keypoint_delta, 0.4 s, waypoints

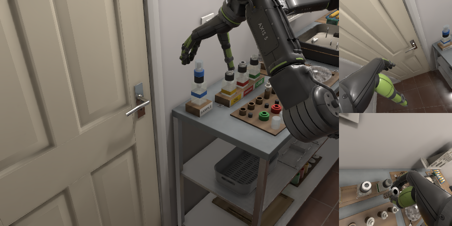R 380 612 1452, 1 100 -2, -7 2 100, 14, tips 15 31 124, 23 61 125, 7 60 125, -10 42 59, -22 41 53. L 88 389 838, 0 100 0, 86 0 -52, 96, tips 15 12 123, 21 -106 124, 4 -106 125, -13 -107 122, -28 -104 102. Base. Camera 831, -2 54 84, 100 4 0

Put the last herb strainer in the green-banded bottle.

R508492544495501518502500490t500508498i499497499m499495498r500501498l500500500 L500500500 B500500500
